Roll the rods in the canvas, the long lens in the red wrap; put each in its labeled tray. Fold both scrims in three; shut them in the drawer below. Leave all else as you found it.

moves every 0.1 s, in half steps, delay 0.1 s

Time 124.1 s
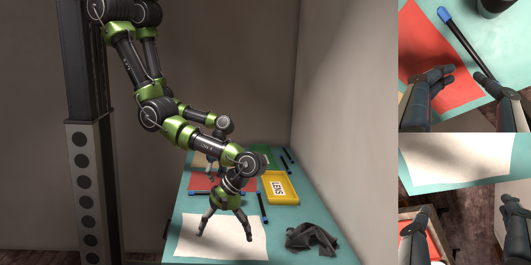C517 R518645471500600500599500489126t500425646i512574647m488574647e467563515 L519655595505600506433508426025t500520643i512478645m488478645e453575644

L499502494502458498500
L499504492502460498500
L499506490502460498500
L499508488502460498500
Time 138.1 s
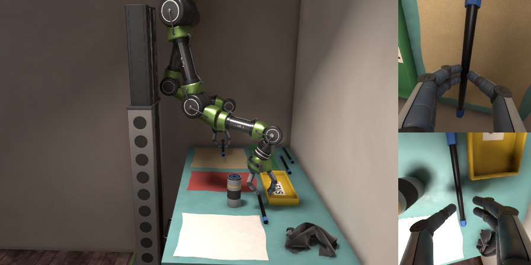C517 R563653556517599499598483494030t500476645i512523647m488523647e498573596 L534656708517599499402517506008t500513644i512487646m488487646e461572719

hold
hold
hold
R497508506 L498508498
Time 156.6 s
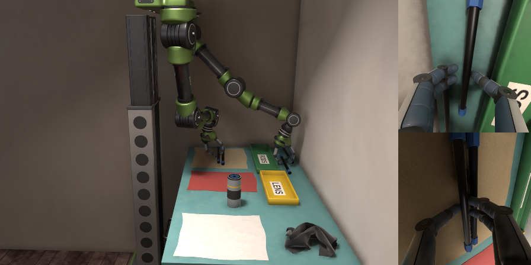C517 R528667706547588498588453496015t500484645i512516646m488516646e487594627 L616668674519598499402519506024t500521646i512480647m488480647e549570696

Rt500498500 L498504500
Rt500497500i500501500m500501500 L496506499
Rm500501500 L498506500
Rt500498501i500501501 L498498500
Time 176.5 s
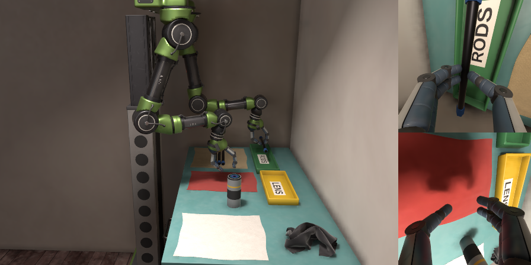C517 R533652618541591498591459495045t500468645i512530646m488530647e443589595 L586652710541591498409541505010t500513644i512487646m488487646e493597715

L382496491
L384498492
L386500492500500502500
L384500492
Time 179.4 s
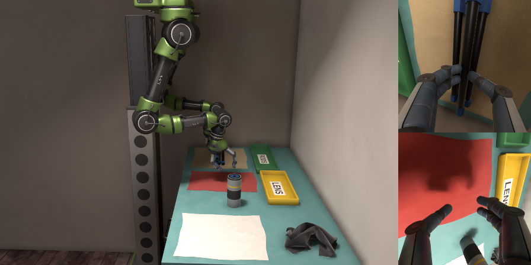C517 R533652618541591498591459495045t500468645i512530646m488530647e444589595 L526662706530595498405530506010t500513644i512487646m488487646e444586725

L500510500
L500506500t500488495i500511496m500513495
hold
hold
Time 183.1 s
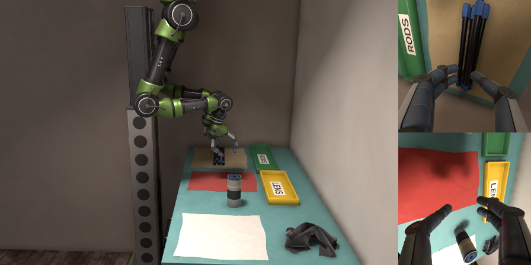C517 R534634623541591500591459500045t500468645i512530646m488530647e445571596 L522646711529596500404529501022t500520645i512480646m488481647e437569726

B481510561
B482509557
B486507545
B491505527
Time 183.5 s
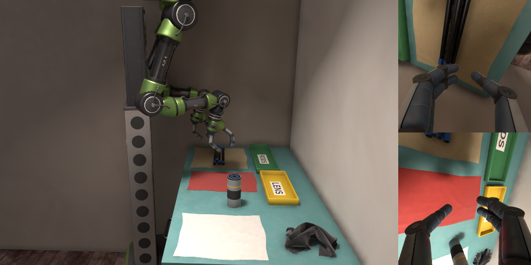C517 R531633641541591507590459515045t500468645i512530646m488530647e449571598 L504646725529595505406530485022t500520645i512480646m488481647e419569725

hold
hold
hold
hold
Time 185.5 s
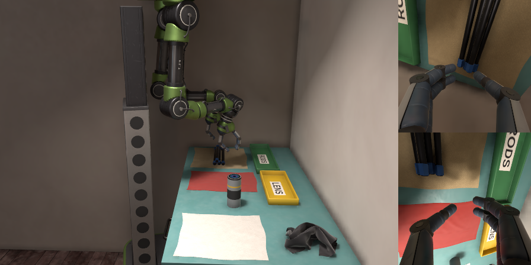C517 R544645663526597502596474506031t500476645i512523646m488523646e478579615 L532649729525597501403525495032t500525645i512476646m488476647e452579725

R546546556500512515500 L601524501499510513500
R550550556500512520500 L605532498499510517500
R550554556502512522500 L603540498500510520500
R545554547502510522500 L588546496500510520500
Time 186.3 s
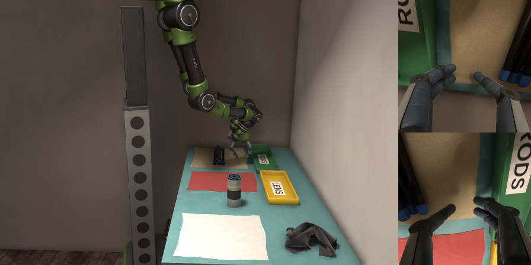C517 R558663679505600500600495494032t500475645i512524647m488524646e506574634 L561662729506600500400506506032t500525645i512476646m488476647e496572726

R500516500500500504500 L501518498500500506500
L500510500501500503500
L498504499
R498500499
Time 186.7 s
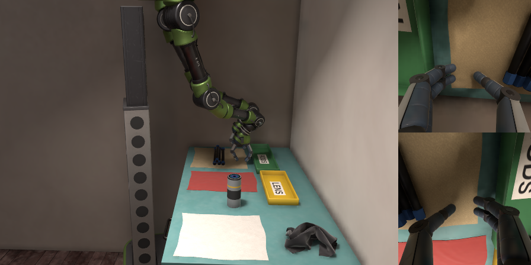C517 R558665679502600500600498494032t500475645i512524647m488524646e509573635 L561665729502600500400502506032t500525645i512476646m488476647e501570726

hold
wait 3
L496498498
hold
hold
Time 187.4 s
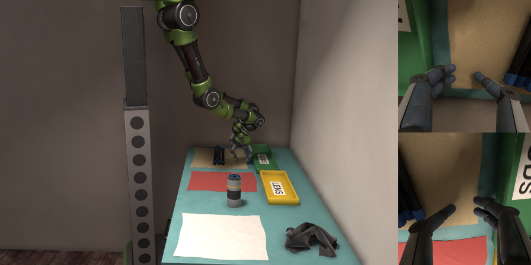C517 R558666679502600500600498494032t500475645i512524647m488524646e509573635 L561666729502600500400502506032t500525645i512476646m488476647e500570726

hold
R498502499 L498500499
R496504498 L498504499
R496510500 L498510499
R494512500 L498514499
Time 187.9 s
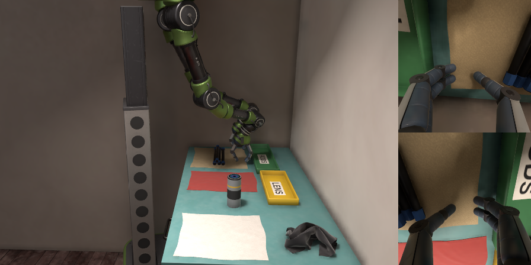C517 R558666679502600500600498494032t500475645i512524647m488524646e509573635 L561666729502600500400502506032t500525645i512476646m488476647e501570726

R494512500 L498512499
R494510500 L498510499
L498504499
R498502499
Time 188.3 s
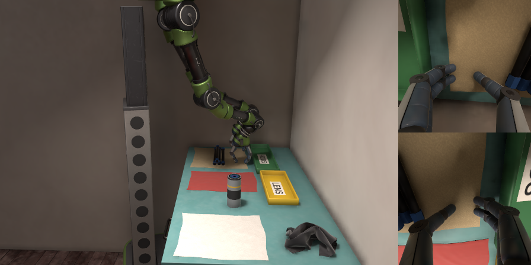C517 R557668679502600500600498494032t500475645i512524647m488524646e509573636 L561668729502600500400502506032t500525645i512476646m488476647e502569726

hold
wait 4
R498500499 L498500499
R498502499 L498502499
R498504499 L498504499
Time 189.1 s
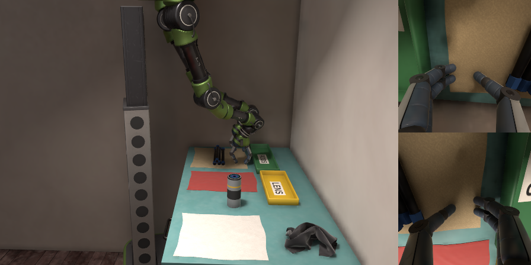C517 R557669679502600500600498494032t500475645i512524647m488524646e510573636 L561669729502600500400502506032t500525645i512476646m488476647e503569726

R498504499 L498504499
R498506499 L498504499
L498504499
Lt500500501
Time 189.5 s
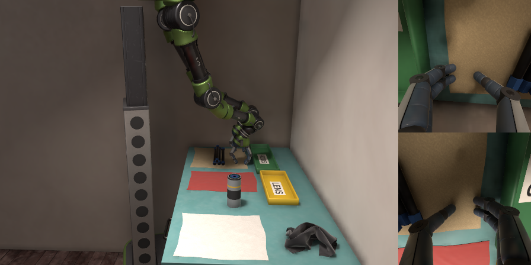C517 R557669679502600500600498494032t500475645i512524646m488524646e510573636 L561669729502600500400502506032t500525645i512476646m488476647e504568726

Rt500500501
hold
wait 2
Rt500504500i500496500m500497500 Lt500496500i500504500m500504500
R496504498i500495500m500496500 L496504500t500495500m500505500
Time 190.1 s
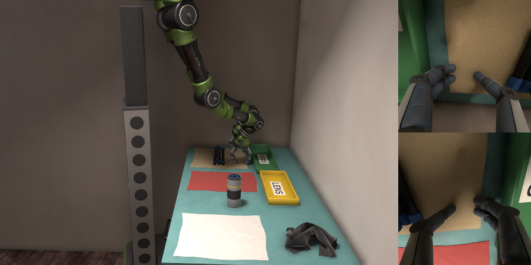C517 R557669679502600500600498494032t500475645i512524647m488524646e510572636 L561669729501600500400501506031t500525645i512476646m488476647e504568726

R494504500t500505500 L494504500i500504500
R492504499t500505500i500495500m500496500 L491504501t500495500i500504500m500505500
R492504499t500505500i500495500m500496500 L491504501t500495500i500504500m500505500
R492502499t500505500i500495500m500496500 L491504501t500495500i500504500m500505500
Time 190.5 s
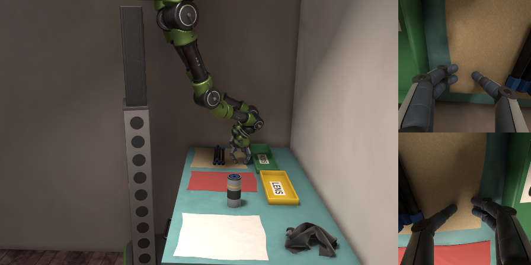C517 R556669679501600500600499494023t500479645i512519646m488519646e510573636 L560669729501600500400501506022t500520645i512481646m488482647e503569726

R492504499t500505500i500495500m500496500 Lt500495500i500504500m500505500
R492504499t500505500i500495500m500496500 L493502501t500495500i500504500m500505500
R492504499t500505500i500495500m500496500 L493502501t500495500i500504500m500505500
R492504499t500505500i500495500m500496500 L491504501t500495500i500504500m500505500
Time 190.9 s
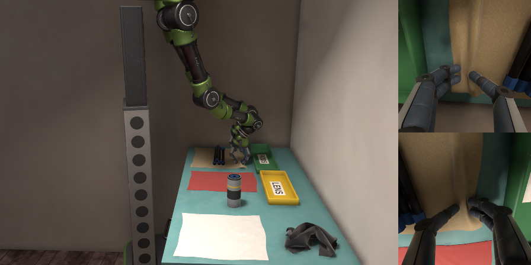C517 R555669679501600500600499494014t500483646i512513646m488515646e509573635 L559669729501600500400501506012t500515645i512486646m488487647e501570726

R492504499t500505500i500495500m500496500 L491504501t500495500i500504500m500505500
Rt500506500i500495500m500496500 Lt500495500i500504500m500505500
Rt500506500i500495500m500496500 Lt500495500i500504500m500505500
Rt500506500i500495500m500496500 Lt500495500i500504500m500505500
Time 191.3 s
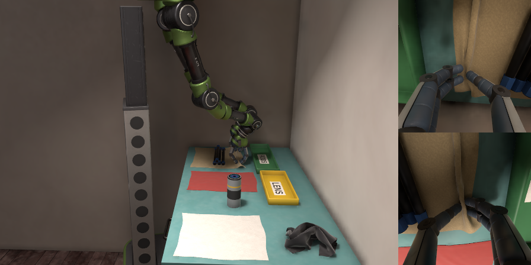C517 R554669679501600500600499494004t500488646i512508647m488510646e508574635 L558669729502600500400502506001t500510645i512490646m488493647e500570726

Rt500506499i500495500m500496500 Lt500495500i500504500m500505500
Rt500506499i500495500m500496500 Lt500501500i500504500m500505500
Rt500506499m500495500 L498504499t500501500i500505500
Rt500502499i500499499m500495500 Li500505500
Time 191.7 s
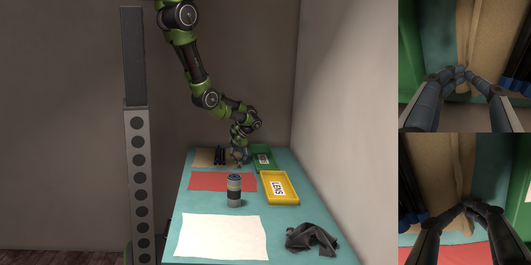C517 R555669679502600500600498494000t500491646i512504647m488506647e508574635 L558669729502600500400502506000t500509646i512494647m488496647e500570726

Ri500499499m500495500 Li500506500m500501500
Rt500507497i500494498m500496498 Lt500494498i500504498m500505498
Rt500516493i500487495m500491495 Lt500485493i500510494m500512494
Rt500524487i500481491m500485491 Lt500477488i500516491m500518490
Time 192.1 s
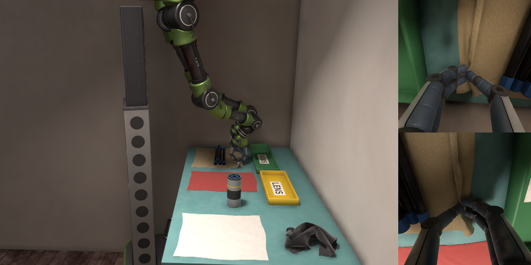C517 R555669679502600500600498494000t500491646i512504647m488504647e508574635 L559669729502600500400502506000t500509646i512497647m488497647e500570726

Rt500525486i500480490m500484491 Lt500476486i500517490m500520489
Li500516492m500519490
Lt500479488
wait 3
R496502498 L496500500
R494498498499500497500 L494496500
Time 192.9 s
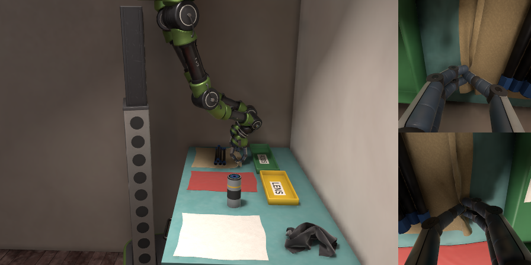C517 R555669680502600500600498494000t500492646i512503647m488503646e508574635 L558669729502600500400502506000t500506644i512498646m488500646e500570726

R492492499500500496500 L491492501499500497500
R490486498500500494500 L491484501500500494500
R490480498499500493500 L488480502499500491500t500481489
R488478497499500493500 L487476499499502491500
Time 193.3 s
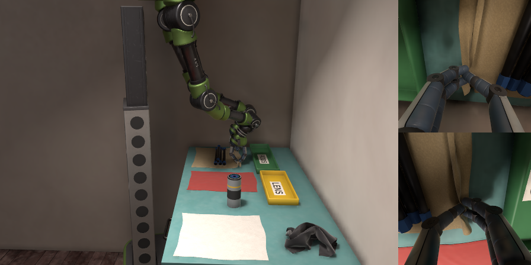C517 R554667680505600500600495494000t500492646i512503647m488503646e504575633 L557667729504600500400504506000t500504644i512499646m488501646e495573726

R487478499499500491500 L487478501499502491500
R487478499499500491500 L487478499499500491500
R489478500500500489500 L489478500499500491500i500513492
R489480500499500491500 L487478499499500491500
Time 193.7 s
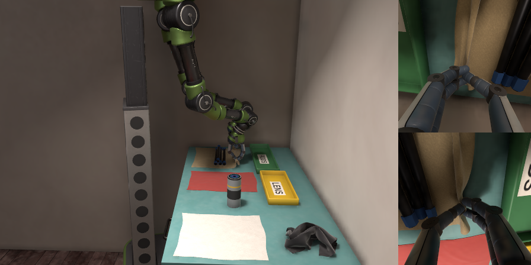C517 R552664679510600499599490494000t500492646i512503647m488503646e499577630 L556663729509600499401509506000t500504643i512500645m488501646e487575726

R491482501499500491500 L489482500499500491500
R492488499 L491488501
R496492500 L494494500t500485492i500510494m500510493
Lt500489495i500507496m500506495
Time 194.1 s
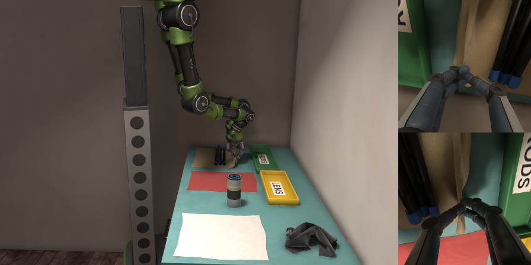C517 R551661679514599499599486494000t500492646i512503647m488503646e496577628 L554661730513599499401513506000t500504643i512500645m488501646e482576726

L498498499t500495497i500503498m500502497
R498500499 Lt500501500i500499500m500499500
Lt500502501i500499501m500498501
hold
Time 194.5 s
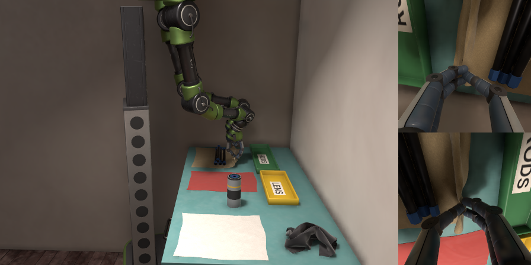C517 R551661680514599499599486494000t500492646i512503647m488503646e496577628 L554661730513599499401513506000t500505644i512497646m488498646e482576726

hold
hold
hold
hold
hold
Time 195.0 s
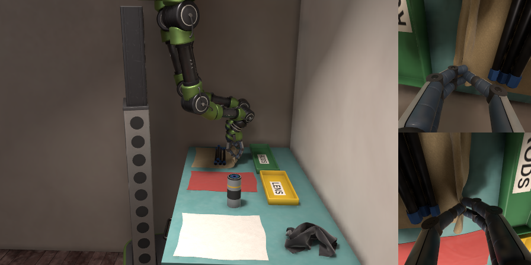C517 R551661680514599499599486494000t500492646i512503647m488503646e496577628 L554661730513599499401513506000t500506644i512497646m488497646e482576726

L501500498
L503500499501500503500t500503500i500496500m500497500
L504504500500500504500t500511501i500488501m500488501
L504506500501500507500t500518501i500487500m500483501
L505510498501500509500t500516501i500483500m500482500
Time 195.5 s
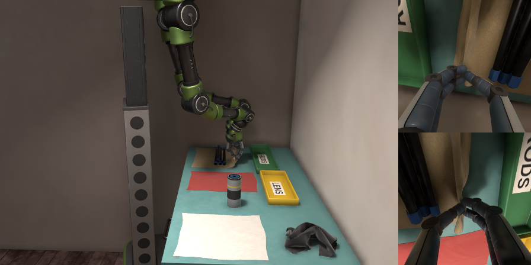C517 R551661680514599499599486494000t500492646i512503647m488503646e496577628 L555662730512599499401512506004t500512645i512491647m488491647e485576726

L505512498501500509500m500488500
L503514499501500509500m500494500
L500518500501500509500t500501500
L500520500501500507500
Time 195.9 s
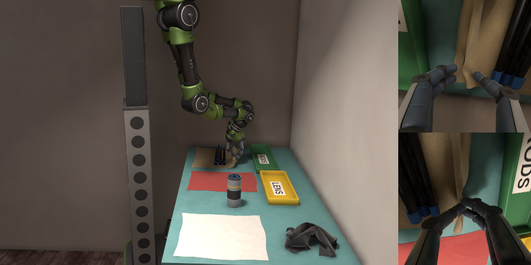C517 R551661680514599499599486494000t500492646i512503647m488503646e496577628 L556664729506600500400506506030t500525645i512478646m488477647e490574726

L501522498500500506500
L501518498500500504500
L498514499
L498508499
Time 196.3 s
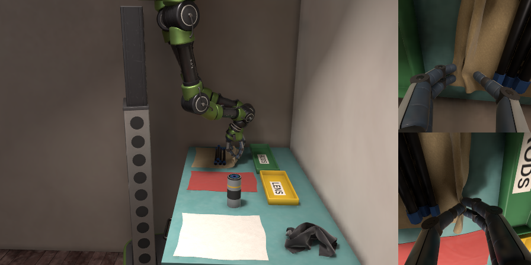C517 R551661680514599499599486494000t500492646i512503647m488503646e496577628 L556668729502600500400502506031t500525645i512477646m488477647e495572726

hold
hold
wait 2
L498500499
L498502499
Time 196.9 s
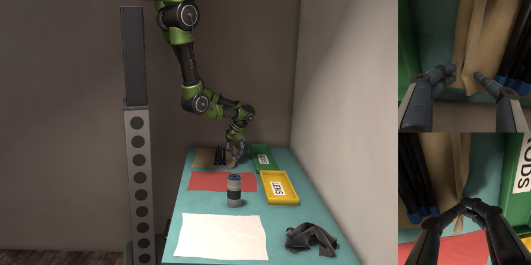C517 R551661680514599499599486494000t500492646i512503647m488503646e496577628 L556668729502600500400502506031t500525645i512477646m488477647e495572726

L498504499
L498504499
L498504499
L498504499
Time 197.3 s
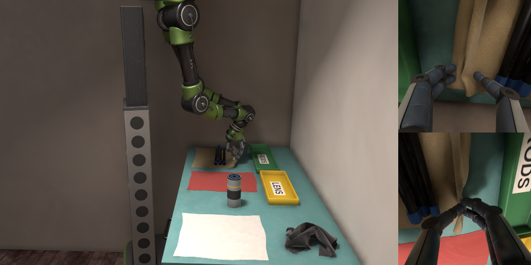C517 R551661680514599499599486494000t500492646i512503647m488503646e496577628 L556669729502600500400502506031t500525645i512477646m488477647e496572726

hold
L498504499
hold
Lt500500501
hold
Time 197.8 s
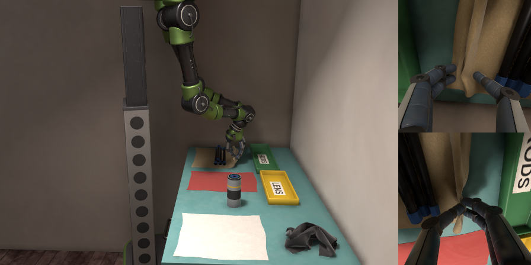C517 R551661679514599499599486494000t500492646i512503647m488503646e496577628 L556669729502600500400502506030t500524646i512477646m488477647e496572726

hold
Lt500495500i500505500m500505500
L496504500
Lt500495500m500506500
L496502500t500495500i500505500m500506500
L496502500t500495500m500505500
